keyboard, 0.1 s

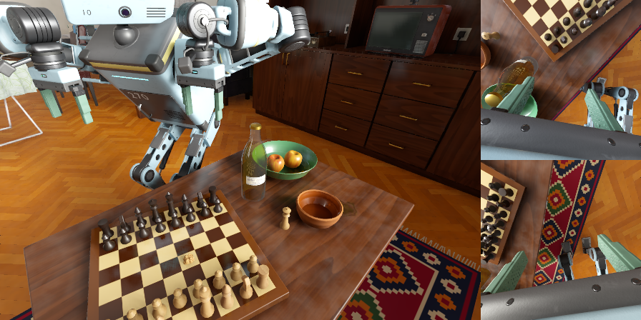R -451 233 593, 0 100 0, -93 0 37, 110. L -97 223 591, -1 100 0, -91 -1 42, 80. Camera 523, 0 53 85, 100 0 0

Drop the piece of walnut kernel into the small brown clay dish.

L> a1 f13 s20 e2 x40
